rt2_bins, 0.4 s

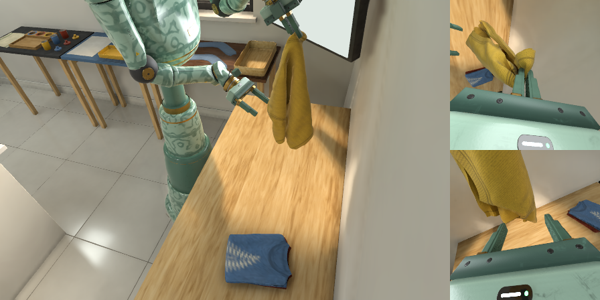R 406 -59 347, 88 -24 -42, -27 -96 0, 78. L 513 -29 613, 58 -7 -81, 82 3 58, 5. Base. Camera 634 -915 1015, -29 64 -71, 94 34 -9

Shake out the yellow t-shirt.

0 144 126 124 129 131 117 74 128 128 128 128 128 128 248 128 128 128
